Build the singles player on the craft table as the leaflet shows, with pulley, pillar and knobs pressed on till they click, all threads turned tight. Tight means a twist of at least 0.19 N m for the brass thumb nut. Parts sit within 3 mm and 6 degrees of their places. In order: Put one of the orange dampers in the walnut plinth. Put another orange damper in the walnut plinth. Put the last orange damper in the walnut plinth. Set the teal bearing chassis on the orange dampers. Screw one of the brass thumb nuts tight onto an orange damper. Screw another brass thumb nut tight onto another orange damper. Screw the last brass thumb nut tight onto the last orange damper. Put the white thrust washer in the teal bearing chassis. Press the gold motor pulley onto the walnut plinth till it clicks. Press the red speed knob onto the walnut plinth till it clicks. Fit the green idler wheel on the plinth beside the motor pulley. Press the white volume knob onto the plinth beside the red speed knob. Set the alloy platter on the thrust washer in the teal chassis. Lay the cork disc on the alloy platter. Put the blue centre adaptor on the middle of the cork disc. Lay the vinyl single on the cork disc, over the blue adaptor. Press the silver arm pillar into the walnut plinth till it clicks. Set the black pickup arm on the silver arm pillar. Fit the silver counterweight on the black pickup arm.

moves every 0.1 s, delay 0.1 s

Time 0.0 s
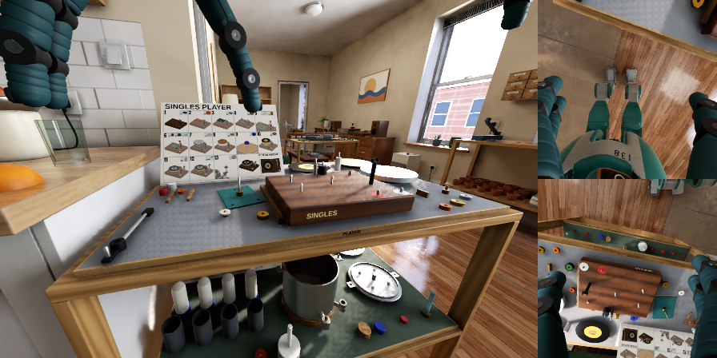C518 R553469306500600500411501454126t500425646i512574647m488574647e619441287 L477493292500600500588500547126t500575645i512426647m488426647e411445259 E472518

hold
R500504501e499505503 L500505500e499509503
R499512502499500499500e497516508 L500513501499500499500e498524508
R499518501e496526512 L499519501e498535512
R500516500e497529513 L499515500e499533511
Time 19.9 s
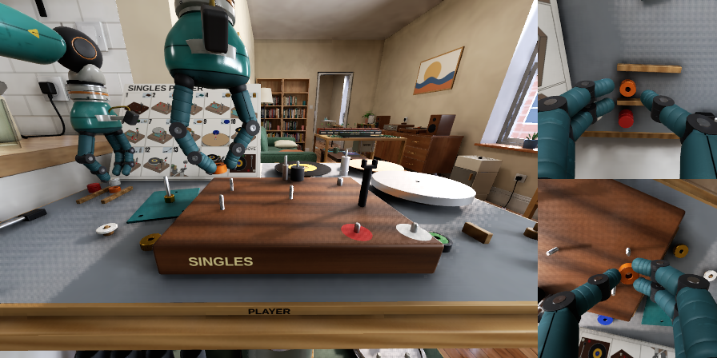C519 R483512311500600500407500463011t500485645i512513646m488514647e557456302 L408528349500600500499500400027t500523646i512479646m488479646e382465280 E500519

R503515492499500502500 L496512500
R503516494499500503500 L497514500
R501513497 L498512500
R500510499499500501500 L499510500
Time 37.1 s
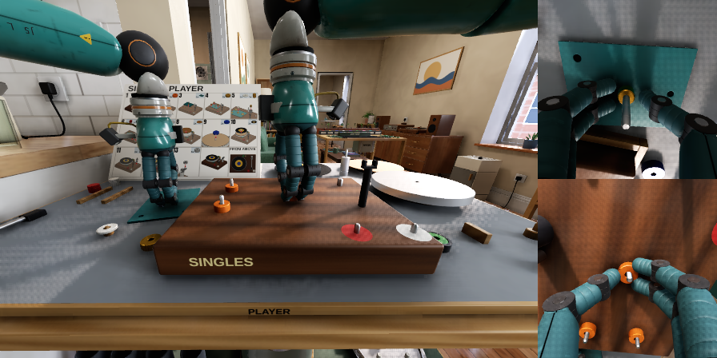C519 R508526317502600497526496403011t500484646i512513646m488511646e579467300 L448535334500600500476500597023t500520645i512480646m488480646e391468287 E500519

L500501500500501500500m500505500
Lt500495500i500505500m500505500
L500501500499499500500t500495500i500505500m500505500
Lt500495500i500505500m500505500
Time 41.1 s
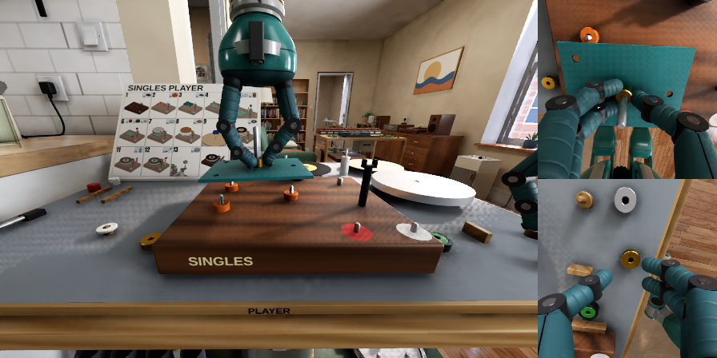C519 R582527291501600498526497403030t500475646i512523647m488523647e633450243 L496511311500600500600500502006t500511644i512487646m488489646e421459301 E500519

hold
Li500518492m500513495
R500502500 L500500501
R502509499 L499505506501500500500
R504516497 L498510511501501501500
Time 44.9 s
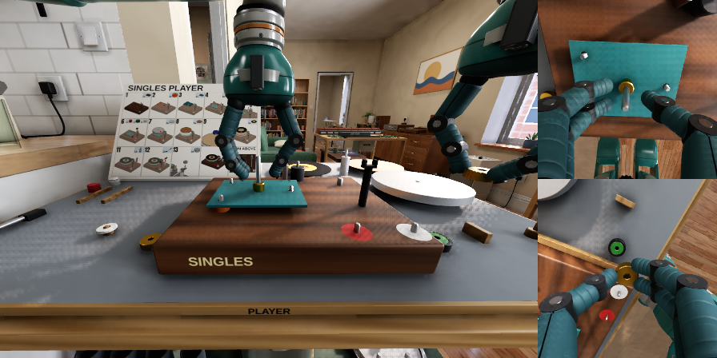C519 R556510299501600499546498411014t500481646i512512647m488514646e624454265 L494515315498600501600502500029t500524645i512477647m488477646e422461301 E500519

R449483515501489500500 L477475493499484500500
R450484515501489500500e456495538 L470490491500474500500
R449484515501488501500 L467503489500469500500
R449485515501488501500 L467511489499468500500
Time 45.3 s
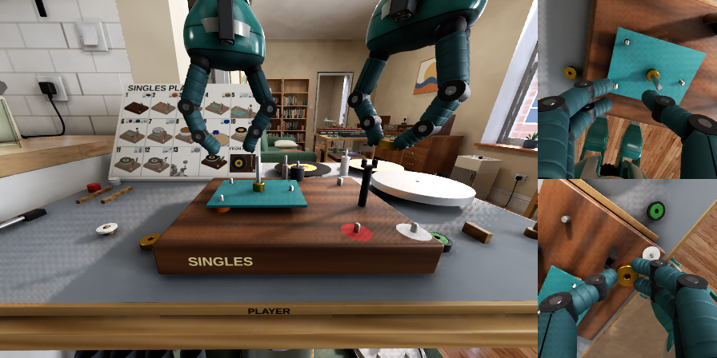C519 R533503306501600499561499421014t500481646i512512647m488514646e606454285 L484506312498600501596501528030t500524646i512477647m488476647e414456298 E500519

R449493515500488501500 L468516490499468501500
R451502515500488500500 L469518491499469501500e471502485
R461516512501490501500 L471519491499469500500
R474528508501491501500 L471520490499468500500
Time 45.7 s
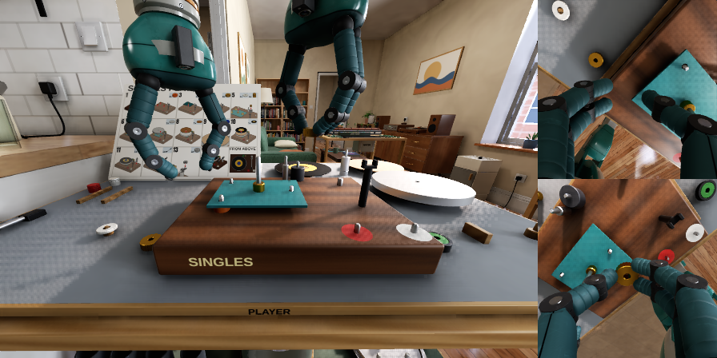C519 R512501313501600499574499433014t500481646i512512647m488514646e585454297 L470514308498600499573502568030t500524646i512477647m488476647e400457292 E500519

R488530504 L474523491499468500500
R495524501500498501500 L477524493500470500500
R499513500 L484523495500477500500
L491519497500485500500
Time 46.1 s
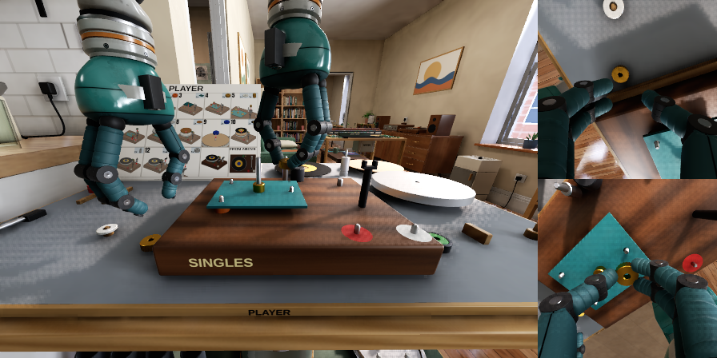C519 R507513314500600499578500438014t500481646i512512647m488514646e579460299 L459523304499600498536502593030t500524646i512477647m488476647e389461285 E500519

R501500500501500500500 L496511499500493500500
hold
R500500500
L501500500500500500500
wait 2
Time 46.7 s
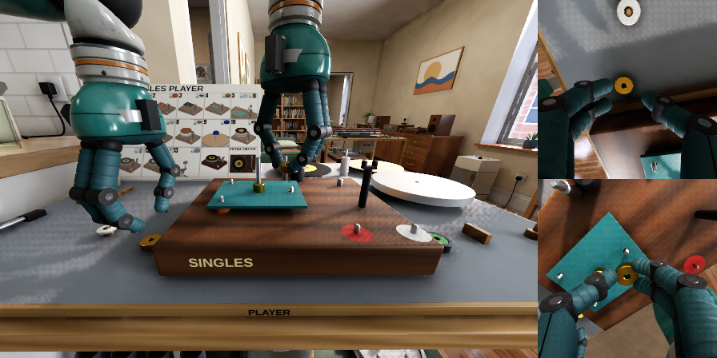C519 R507513314500600500578500438014t500481646i512512647m488514646e579461299 L458528304500600498526502596030t500524646i512477647m488476647e387463284 E500519

R503506505499500499500 L501508498
R506513509498500498500 L501515496
R506516508498500498500 L501517497
R503513504499500498500 L500515499
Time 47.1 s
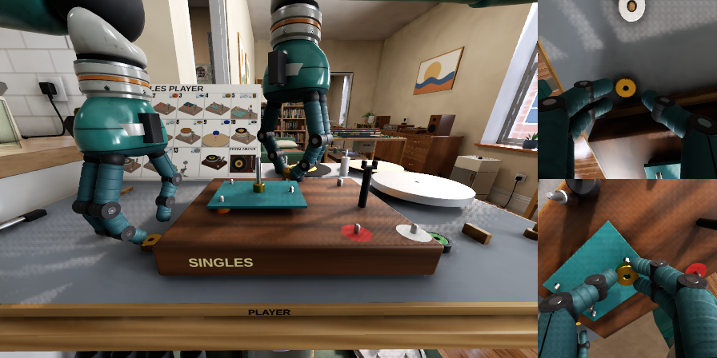C519 R509517317502600498578497438014t500481646i512512647m488514646e579463299 L458532303500600498527503596030t500524646i512477647m488476647e387465284 E500519

R501510501 L500512499
R500508500 L500509500
L500505500
hold
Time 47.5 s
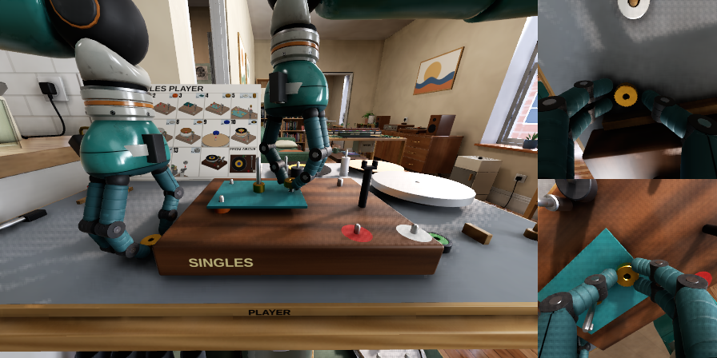C519 R509520317503600498578496438014t500481646i512512647m488513646e579465300 L458536303499600498526502596029t500523646i512477647m488476647e387468284 E500519

Lt500501500
hold
R500502500 Lt500496500i500504500m500505500
R500502501 L500500500t500495500i500505500m500506500
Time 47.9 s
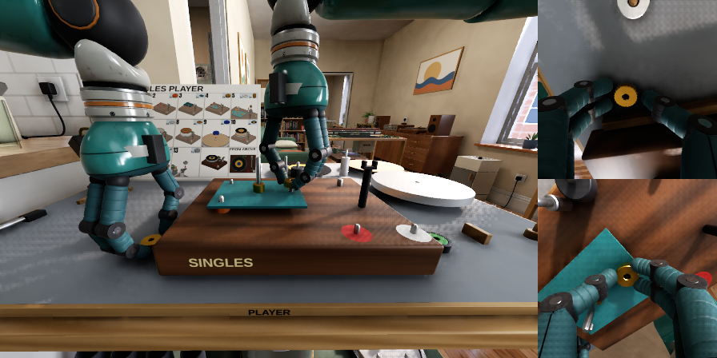C519 R509520317503600498578496438014t500481646i512512647m488513646e579465300 L458536303500600498526502596030t500524645i512477647m488477647e387468284 E500519

R501502501 L500500500499501500500i500505500m500506500
R499501499 Lt500495500i500505500m500506500
R498501497 Lt500495500i500505500m500506500
R499501496 Lt500495500i500505500m500506500
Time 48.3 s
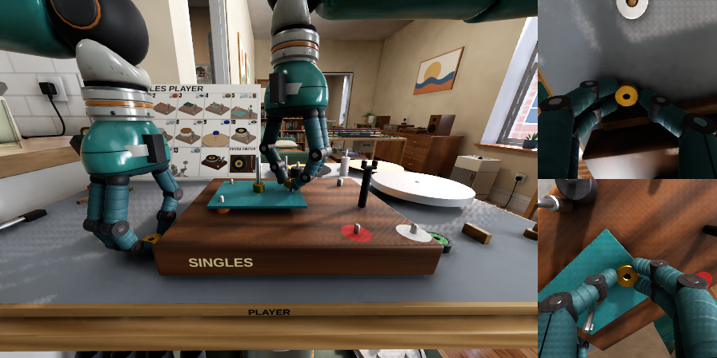C519 R509521317503600498578496438014t500481646i512512647m488513646e578465300 L458536303500600498527502596018t500519646i512484647m488484647e387468284 E500519

R502501498 Lt500499500i500505500m500501500
R503500500 Lt500496498i500502499m500503498
R503500502 Lt500493497i500504498m500505497
R502500503 Lt500490496i500504497m500507497
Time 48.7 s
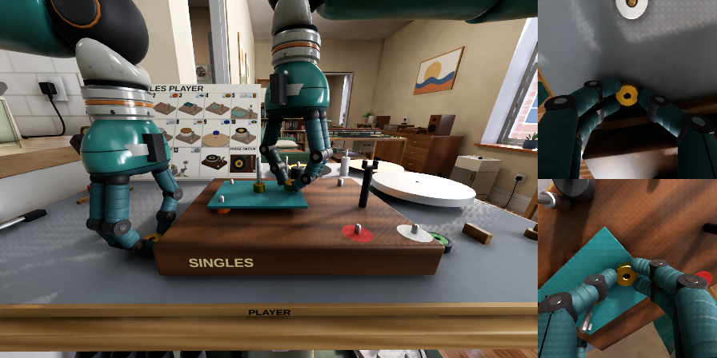C519 R509521317503600498579496438014t500481646i512512646m488513646e579465300 L458536303500600498527502596016t500519646i512485647m488486647e387468284 E500519

R501500504 Li500505498m500506498
R499500504
R498500503
R497500501500500500500
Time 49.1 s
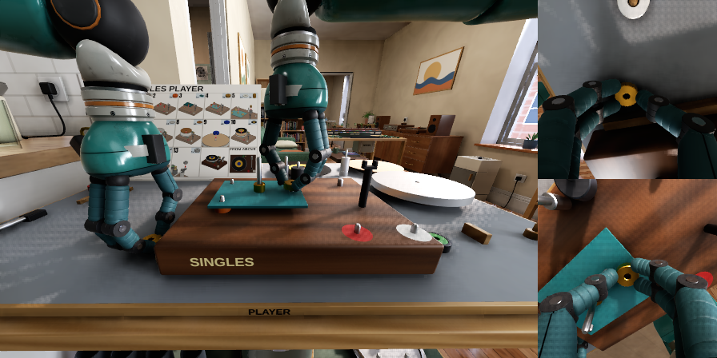C519 R509521317504600498578496438014t500482646i512512646m488514646e579465300 L458536303500600497527503596015t500517645i512485646m488486647e387468284 E500519

R497500500
R499499500t500507498i500492497m500491497
R501499500
R501500500
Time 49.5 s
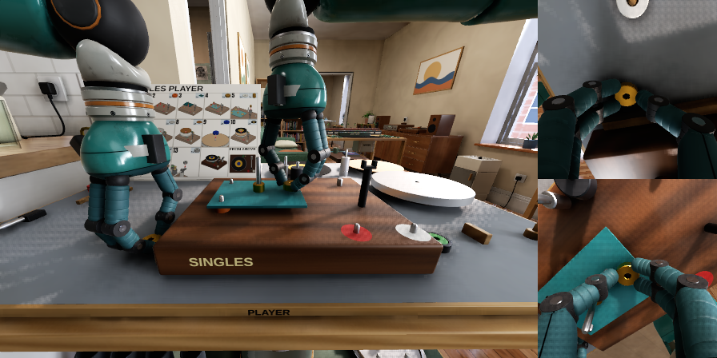C519 R509521317504600497578496438014t500482646i512512646m488514646e578465300 L458536303500600497527503596015t500517645i512485646m488486647e387468284 E500519

hold
R500500500
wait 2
R500500500501503502500
R500500500503509503500
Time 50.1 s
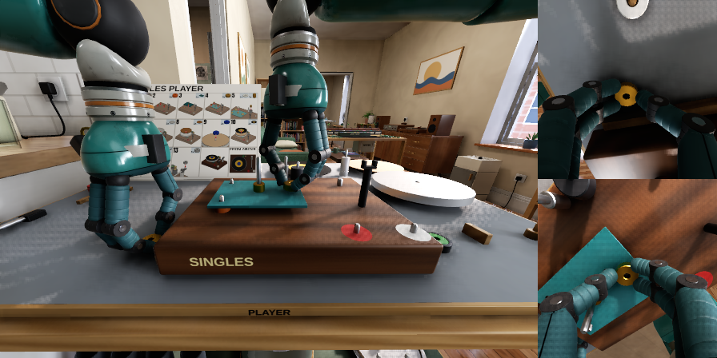C519 R509521317503600498579496438014t500481646i512511646m488513646e579465300 L458536303500600497527503596015t500517645i512485646m488486647e387468284 E500519

R501500500502524502500
R501500501501540501500
R501500501500548500500t500509497i500494498m500493498
R501500501500546500500
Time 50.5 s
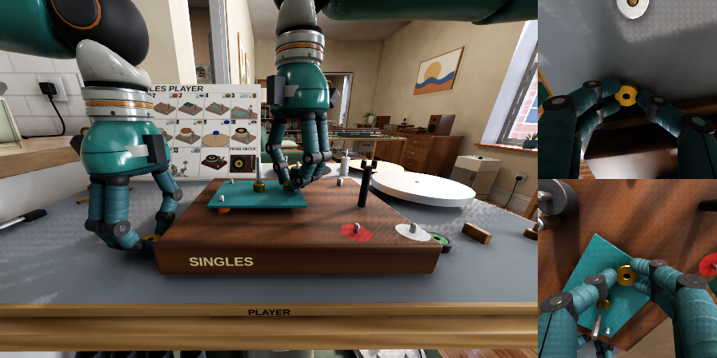C519 R509521317500600500553500415014t500481646i512511646m488513646e581466299 L458536303500600497527503596015t500517645i512485646m488486647e387468284 E500519

R501500501500529500500
R501500501500511500500
hold
hold
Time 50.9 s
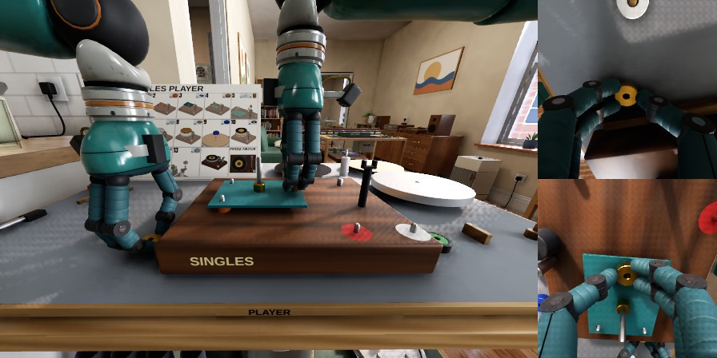C519 R509521317500600500512500401014t500481646i512511646m488514647e581466299 L458536303500600497527503596015t500517645i512485646m488486647e387468284 E500519

Rt500504499i500497499m500496499
R500500501t500499500i500499500m500499500
Rt500498500i500502500m500501500
R500501501t500497500i500503500m500503500
R500501501t500496500i500504500m500504500
Ri500508500m500506500
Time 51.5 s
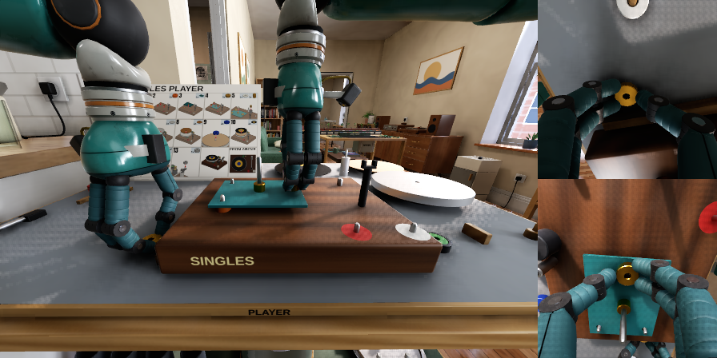C519 R509521318500600500512500401018t500479646i512513647m488516647e581466299 L458536303500600497527503596015t500517645i512485646m488486647e387468284 E500519

Rt500499499i500508499m500505499
Rt500501499i500505499
Ri500502500m500501500
hold
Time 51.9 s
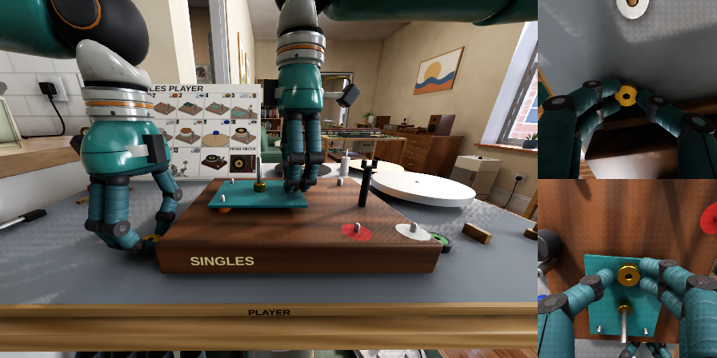C519 R509521318500600500512500401027t500477646i512521646m488521646e581466299 L458536303500600497527503596015t500517645i512485646m488486647e387468284 E500519

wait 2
R498500496
R494500490
R499500489
R511501494
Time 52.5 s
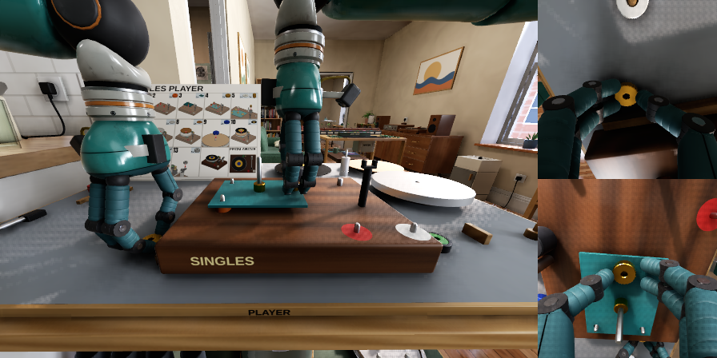C519 R508521315500600501512501401029t500475646i512521647m488521647e581466299 L458536303500600497527503596015t500517645i512485646m488486647e387468284 E500519

R519501502t500505499
R521501509t500507499 Lt500493498i500506498
R510500514t500507499
R493500516t500502500
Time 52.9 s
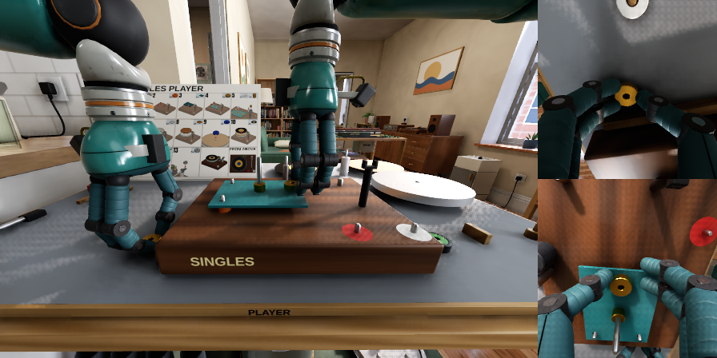C519 R515521317500600500512500401026t500478646i512521647m488521647e586466297 L458536303500600497527503596015t500517645i512485646m488486647e387468284 E500519

R481500512t500499500
R477500505
R477500497m500492498e481497506
R480500488m500490498 Le501496501
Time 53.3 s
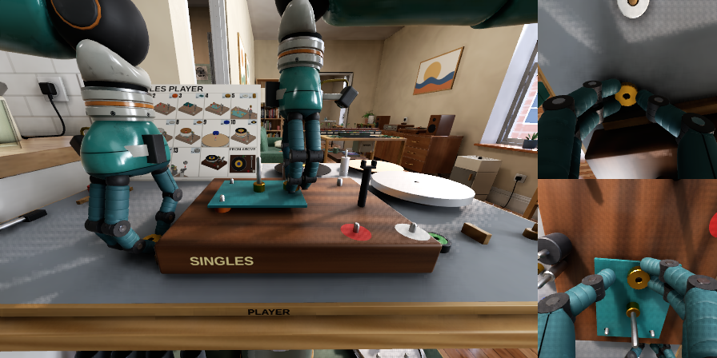C519 R509521321500600499512499401030t500478646i512523647m488528648e580466299 L458536303500600497527503596015t500517645i512485646m488486647e387468284 E500519

R489500485i500493499m500496499
R505500486i500494499m500499500
R518500491i500498500m500501500
R523500497
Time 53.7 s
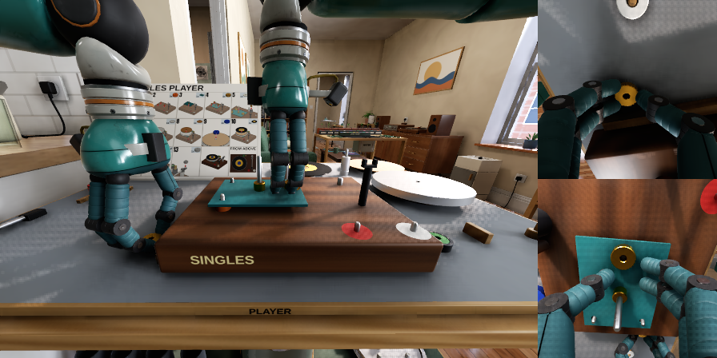C519 R505521315500600500512500401025t500478646i512521647m488520646e578465300 L458536303500600497527503596015t500517645i512485646m488486647e387467284 E500519

R524501503
R521501509t500507498
R509500514t500506498
R493500516t500502500
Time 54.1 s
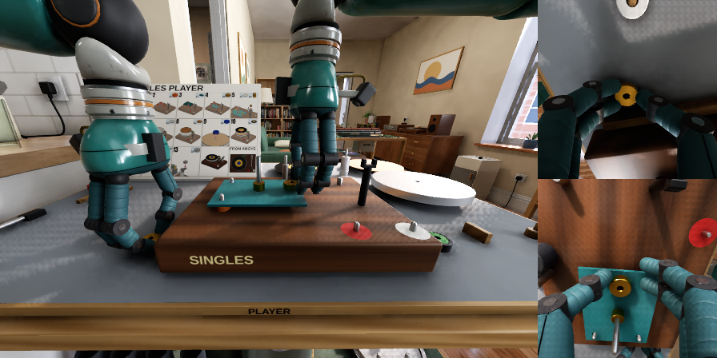C519 R515521317500600500512500401026t500478645i512521647m488521646e586465297 L458536303500600497527503596015t500517645i512485646m488486647e387467284 E500519

R482500512
R477500504t500499501
R476501496t500499500m500492499
R479500489m500490499
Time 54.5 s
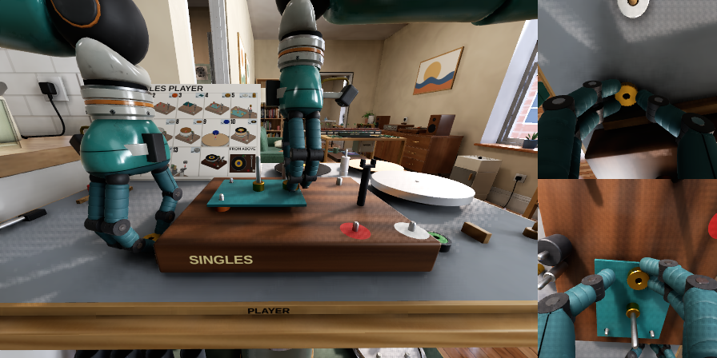C519 R509521321500600500512499401029t500478646i512521647m488528648e580465300 L458536303499600497527503596015t500517645i512485646m488486647e387467284 E500519

R489500485m500496500
R506500486i500494498m500499500
R518500490i500498499m500501500
R522500497
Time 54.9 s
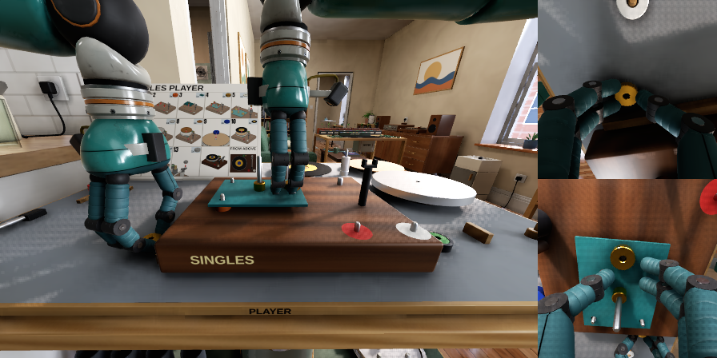C519 R506521315500600500512500401025t500478645i512521647m488520647e578465300 L458536303500600497527503596015t500517645i512485646m488486647e387467284 E500519

R524502503i500501500
R521502509t500507499
R509501514t500506499
R493500516t500502500
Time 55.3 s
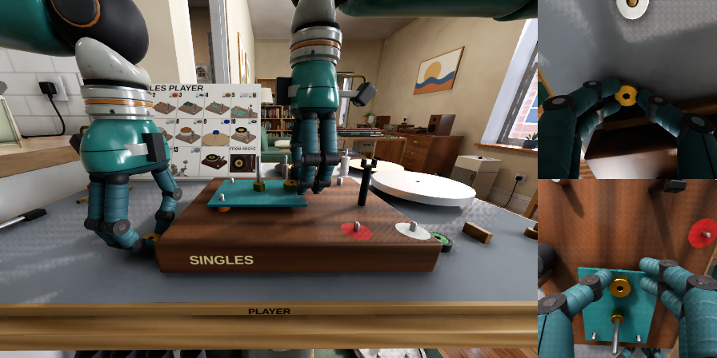C519 R515521317500600500512500401026t500478646i512521646m488521647e586465297 L458536303500600497527503596015t500517645i512485646m488486647e387467284 E500519

R482500512
R477500505t500499500
R476500497m500492498
R479500488m500490498
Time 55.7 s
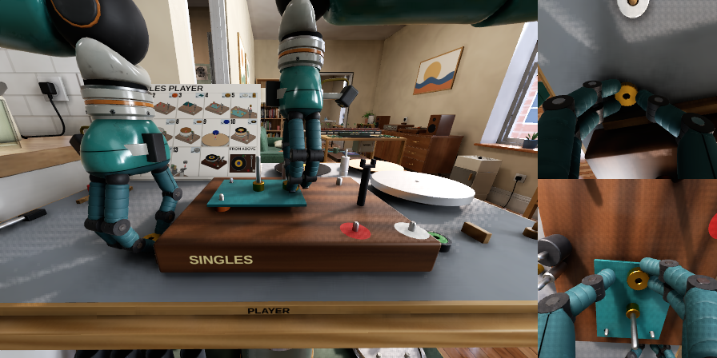C519 R509521321500600499512499401029t500479646i512522646m488528648e580466300 L458536303499600497527503596015t500517645i512485646m488486647e387467284 E500519

R489500484i500494499m500495499
R506500486i500494499m500499500
R518500491i500498500m500501500
R522500497
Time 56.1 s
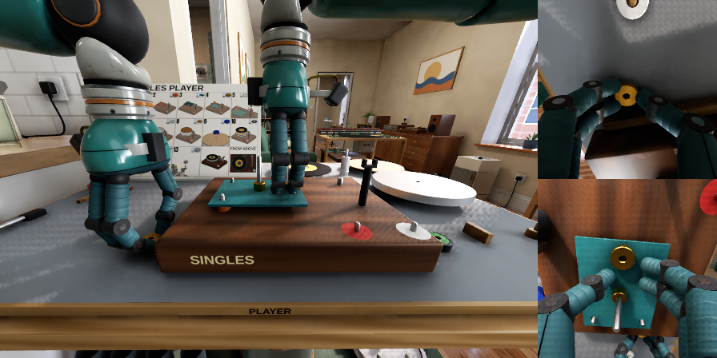C519 R505521315500600500512500401025t500478645i512521646m488520646e578466300 L458536303500600497527503596015t500517645i512485646m488486647e387467284 E500519

R524501503
R521502509t500506499
R509501514t500506499
R493500516t500501500
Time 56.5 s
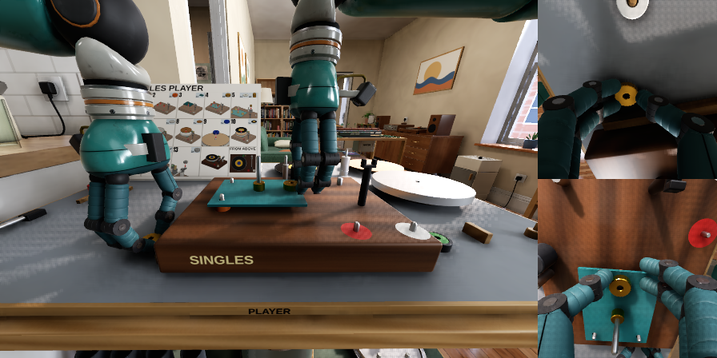C519 R514521316500600500512500401026t500477646i512521647m488521646e586466297 L458536303500600497527503596015t500517645i512485646m488486647e387467284 E500519

R481499512
R477500504e478496507
R477501497m500492499
R480500489m500491498
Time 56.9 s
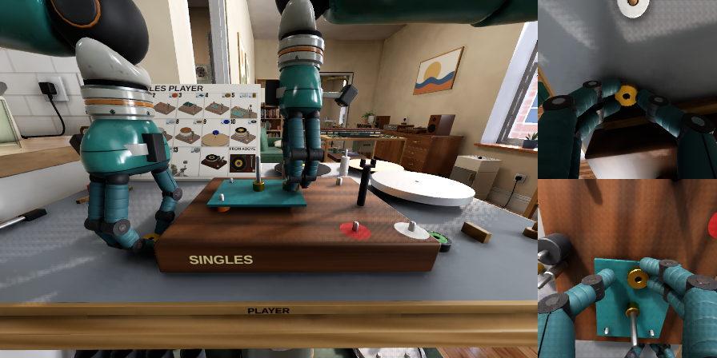C519 R508521320501600500512499401029t500478646i512524647m488526647e578465300 L458536303500600497527503596015t500517645i512485646m488486647e387467284 E500519

R488501485m500496499
R505501486i500495499m500499500
R518500490i500498500
R523499496m500501500
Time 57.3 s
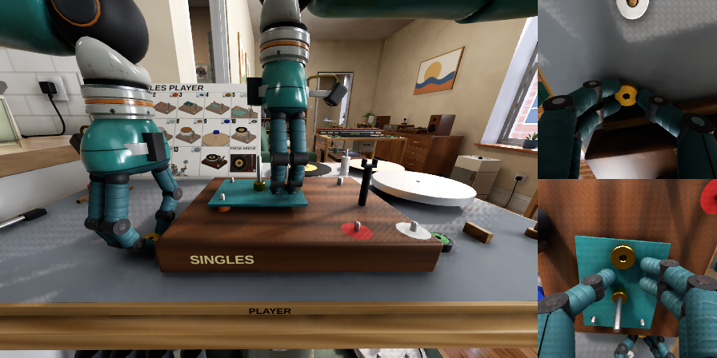C519 R505521315500600500512500401025t500478646i512521647m488520646e578465300 L458536303500600497527503596015t500517645i512485646m488486647e387467284 E500519

R524501503t500503499i500501500m500501500
R521502510t500506498i500501500
R509501515t500506499
R493500516t500502500
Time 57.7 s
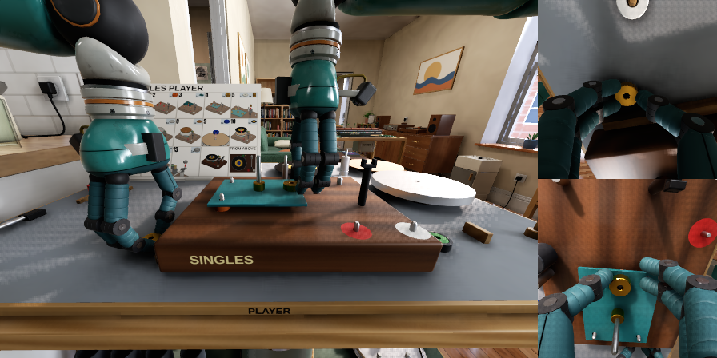C519 R515521317500600500512500401026t500478645i512521647m488521646e586465297 L458536303500600497527503596015t500517645i512485646m488486647e387467284 E500519

R482500511t500500501
R477500504t500499500
R476501497t500499500m500493499
R480501488i500499500m500491499
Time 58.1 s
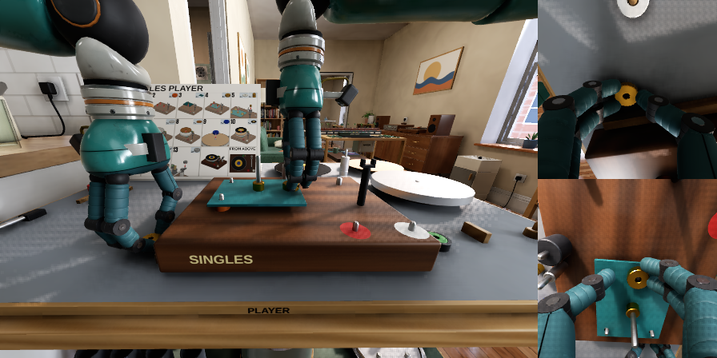C519 R509521321500600500512500401029t500479646i512522647m488528648e580465300 L458536303499600497527503596015t500517645i512485646m488486647e387467284 E500519

R491501488m500496499
R511500497i500495499m500499500
R519500503i500498499
hold
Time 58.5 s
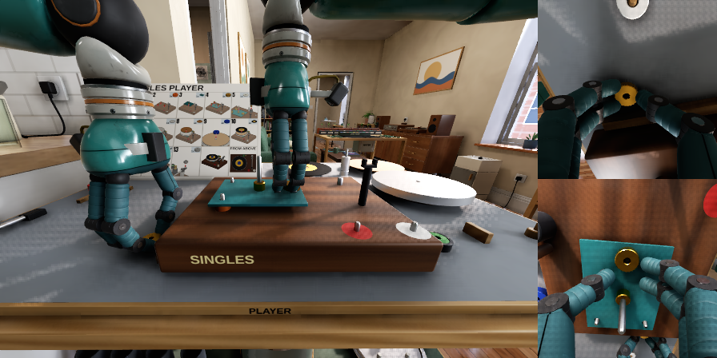C519 R507521317500600500512500401025t500478646i512521647m488520646e579465300 L458536303500600497527503596015t500517645i512485646m488486647e387467284 E500519

R502500500
Ri500501500
hold
R499500496
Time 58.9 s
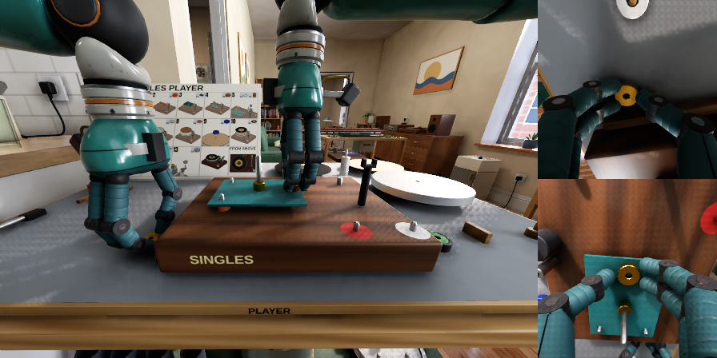C519 R509521318500600500512500401025t500478646i512521646m488520647e581465299 L458536303500600497527503596015t500517645i512485646m488486647e387467284 E500519

R495500489
R499500489
R510501494
R519502502t500504499
